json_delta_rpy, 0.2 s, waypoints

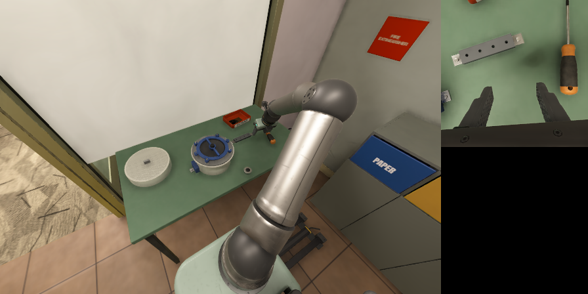R 483 -425 115, 36 -9 -93, -24 -97 0, 57. Base. Camera 2 110 723, 59 -34 -73, -50 -86 0

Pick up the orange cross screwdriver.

{"arm": {"position": {"x": -6.2, "y": -50.8, "z": -21.3}, "rotation": {"roll": -0.8, "pitch": -3.5, "yaw": -2.0}}, "base": {"forward": 0.0, "left": -0.1, "turn_left": 0.0}}
